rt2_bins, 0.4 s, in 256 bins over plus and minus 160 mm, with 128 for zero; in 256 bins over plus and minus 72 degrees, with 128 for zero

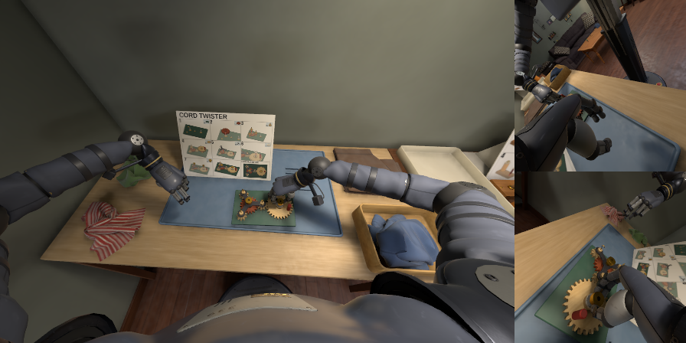R 435 -141 73, 1 -1 -100, 13 99 -1, 20, tips 14 30 124, 24 65 125, 6 64 124, -10 42 56, -22 42 51. L 459 240 145, 0 0 -100, 64 77 0, 38, tips 15 -21 124, 24 -73 126, 6 -74 125, -10 -41 66, -21 -39 60. Camera 123 -9 691, 60 -7 -79, -12 -99 0

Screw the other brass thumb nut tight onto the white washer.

0 127 129 128 128 128 62 242 128 128 128 128 128 128 128 128 128 128 128 128 128 128 128 128 128 128 128 128 128 154 128 128 128 128 128 128 128 128 128 128 128 128 128 128 128
